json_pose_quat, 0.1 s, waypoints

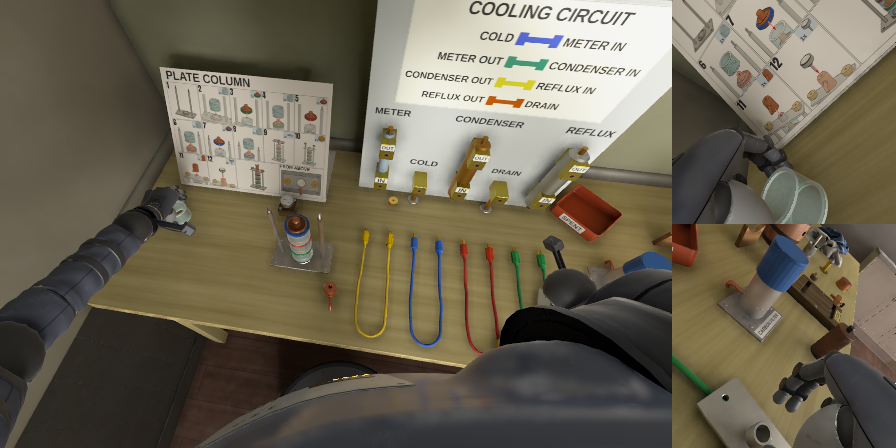R 151 -553 61, -2 -5 -100, -31 -95 5, 38, tips 15 20 124, 24 73 125, 6 73 125, -10 40 66, -21 39 59. L 682 285 29, 29 12 -95, -92 32 -24, 54, tips 15 -11 124, 24 -80 125, 6 -82 125, -10 -41 65, -21 -39 59. Base. Head -15 60. Camera 115 -18 753, 49 -13 -86, -27 -96 0
{"right": {"position": [0.151, -0.553, 0.061], "rotation": [0.026, 0.987, -0.156, -0.004], "gripper": 0.038, "thumb": [0.015, 0.020, 0.124], "index": [0.024, 0.073, 0.125], "middle": [0.006, 0.073, 0.125], "ring": [-0.010, 0.040, 0.066], "little": [-0.021, 0.039, 0.059]}, "left": {"position": [0.682, 0.285, 0.029], "rotation": [0.155, -0.582, 0.797, -0.036], "gripper": 0.054, "thumb": [0.015, -0.011, 0.124], "index": [0.024, -0.080, 0.125], "middle": [0.006, -0.082, 0.125], "ring": [-0.010, -0.041, 0.065], "little": [-0.021, -0.039, 0.059]}, "base": [0.000, 0.000, 0.000], "head": [-0.268, 1.040]}

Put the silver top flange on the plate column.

{"right": {"position": [0.151, -0.553, 0.062], "rotation": [0.026, 0.988, -0.152, -0.004], "gripper": 0.037, "thumb": [0.015, 0.021, 0.124], "index": [0.023, 0.073, 0.125]}, "left": {"position": [0.683, 0.285, 0.030], "rotation": [0.156, -0.581, 0.798, -0.037], "gripper": 0.048, "thumb": [0.015, -0.013, 0.124], "index": [0.024, -0.078, 0.125], "middle": [0.006, -0.077, 0.125]}, "head": [-0.270, 1.038]}
